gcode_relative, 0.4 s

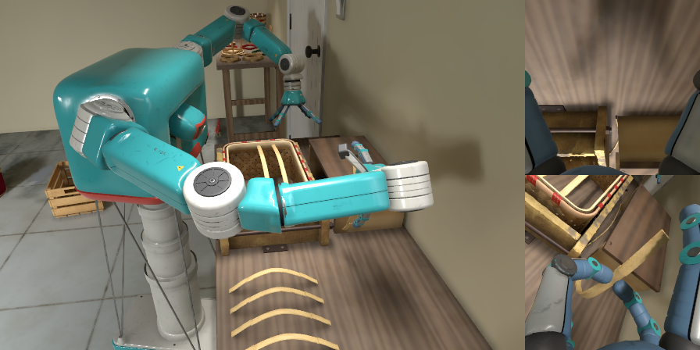R 550 -225 212, -26 83 -50, 96 25 -8, 6, tips 0 -9 112, 81 0 119, 0 10 111, -81 0 119. L 385 359 96, 6 -23 -97, 51 84 -17, 126, tips 0 105 99, 104 0 100, 0 -104 100, -104 0 100. Base. Camera 467 -929 628, -14 86 -49, 99 14 -3

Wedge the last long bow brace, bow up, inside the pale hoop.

T1 G91 G1 X-6.8 Y18.3 Z4.4 A-4.4 B1.1 C1.6 S0.0
